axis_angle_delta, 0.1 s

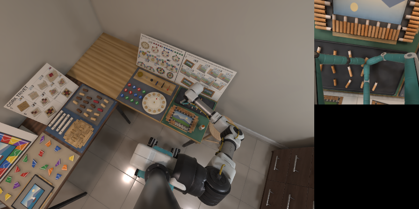R 551 -48 7, 0 1 -100, 45 89 0, 4, tips 0 -12 166, 6 3 167, -5 3 167. Camera 29 16 1178, 33 15 -93, 39 -92 0

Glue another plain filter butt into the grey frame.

position: -1.6 0.4 1.1; rotation: 0.49 -0.35 0.80 1.9; gripper: 0.0; thumb: 0.0 0.4 -0.2; index: -0.3 -0.2 -0.3; middle: 0.5 -0.3 -0.3
